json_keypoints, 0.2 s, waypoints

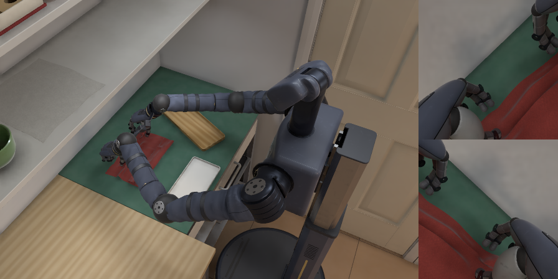R 710 -74 845, 0 1 -100, 99 14 0, 37, tips 15 21 124, 23 73 125, 6 73 125, -10 40 66, -21 39 59. L 716 99 841, -1 0 -100, -99 14 1, 36, tips 15 -21 124, 24 -73 125, 6 -72 126, -10 -41 66, -21 -39 60. Base. Camera -54 845 2105, 29 -60 -74, -89 -45 2
{"right": {"points": [709.9, -74.4, 965.1, 682.1, -77.5, 845.0, 738.3, -69.8, 845.2], "thumb": [14.9, 21.0, 124.2], "index": [23.4, 72.5, 125.4], "middle": [6.1, 73.1, 124.9], "ring": [-9.8, 40.4, 65.8], "little": [-21.2, 38.8, 59.4]}, "left": {"points": [716.8, 98.3, 960.5, 688.1, 102.6, 840.7, 743.8, 94.5, 840.3], "thumb": [14.8, -21.2, 124.2], "index": [23.6, -72.7, 125.2], "middle": [6.2, -72.3, 125.5], "ring": [-9.6, -40.6, 65.7], "little": [-21.0, -39.2, 59.5]}, "base": [0.0, 0.0, 0.000]}

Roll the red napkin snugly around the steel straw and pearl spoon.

{"right": {"points": [713.2, -69.4, 954.9, 688.3, -72.5, 835.0, 736.7, -65.9, 834.8], "thumb": [14.8, 24.3, 124.2], "index": [23.4, 67.5, 125.4], "middle": [6.1, 69.9, 124.9], "ring": [-9.8, 40.5, 66.0], "little": [-21.0, 39.3, 59.1]}, "left": {"points": [717.0, 93.8, 952.3, 692.8, 97.4, 832.5, 739.5, 90.7, 832.1], "thumb": [14.8, -25.4, 124.2], "index": [23.6, -67.7, 125.2], "middle": [6.2, -67.2, 125.5], "ring": [-9.6, -40.6, 65.8], "little": [-20.7, -39.2, 59.6]}}
